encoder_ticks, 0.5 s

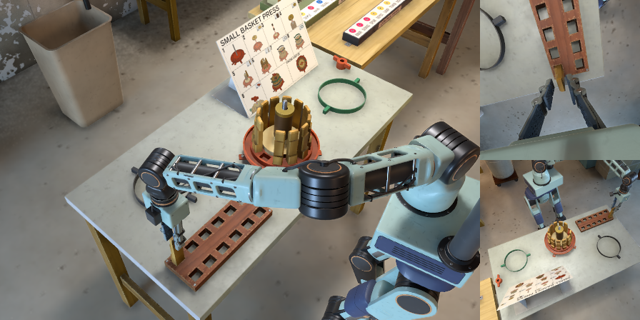R joints -65 72 -64 67 63 75 107, 544 365 144, 0 0 -100, -98 20 0, 30. Torso joints 408. Base. Camera 77 817 1176, 33 -56 -76, -87 -50 -1
1310,2869,1315,2811,2761,2898,3266,30,408,0,0,2048

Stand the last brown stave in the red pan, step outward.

1310,2868,1316,2812,2761,2897,3265,0,408,0,0,2048
